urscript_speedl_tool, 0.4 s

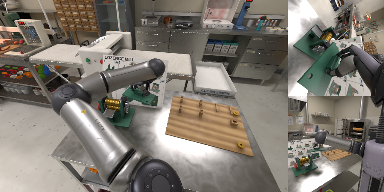R -26 406 509, 13 97 22, -88 0 48, 30, tips 13 11 105, 12 68 106, 5 38 53, -8 36 47. Base. Head -78 40. Camera 602, 0 64 76, 100 0 0

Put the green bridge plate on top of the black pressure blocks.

speedl(in_tool([0.043, 0.182, -0.010, -0.12, 0.00, -0.40]), a=5)
rq_move(208)
set_thumb([0.000, -0.004, 0.000])
set_index([0.000, 0.000, 0.000])
set_middle([0.000, 0.000, 0.000])
set_ring([0.000, 0.000, 0.000])
set_base([0.000, 0.000, 0.000])
set_head([0.00, 0.00])
